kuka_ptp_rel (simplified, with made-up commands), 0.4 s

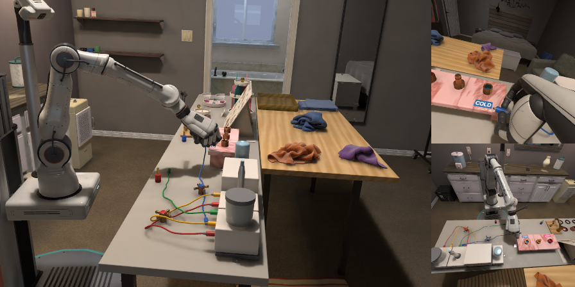R joints -14 5 113 -28 25 54, 667 159 98, 15 33 -93, 92 -39 1, 0, tips 25 50 154, 26 79 156, 9 64 89, -14 60 80, -31 59 72. Torso joints 350. Base. Camera 547 -1403 672, 9 94 -34, 100 -8 4

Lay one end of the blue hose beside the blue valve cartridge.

PTP_REL {A1 -9.40, A2 4.19, A3 -5.68, A4 -6.95, A5 3.99, A6 8.15}
SET_thumb({thumb_x 0.1, thumb_y 1.2, thumb_z -0.1})
SET_index({index_x 0.5, index_y -1.1, index_z -0.1})
SET_ring({ring_x 0.4, ring_y 1.4, ring_z -0.5})
